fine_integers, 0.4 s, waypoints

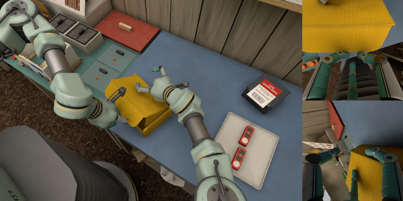R 606 8 904, 23 83 -51, -80 -14 -59, 75, tips 0 -44 147, 38 22 147, -39 30 146. L 405 -15 916, 29 -5 -96, 31 -94 15, 24, tips 0 21 147, 17 -8 146, -17 -10 146. Base. Camera 313 -292 1524, 32 34 -88, 65 -76 -5
60595,761,90367,-18205,11031,3246,7528,0,-4425,14660,3778,2227,14669,-3863,2984,14633,40495,-1549,91616,29675,5002,4209,2388,0,2090,14707,1713,-844,14598,-1704,-1011,14632,0,0,0

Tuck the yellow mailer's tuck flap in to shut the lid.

60391,701,89937,-18309,10965,3181,7563,0,-4447,14624,3797,2299,14668,-3324,3569,14637,41829,-1779,94721,30411,5121,2128,2636,0,1987,14606,2177,-939,14773,-1693,-989,14725,5,-7,1
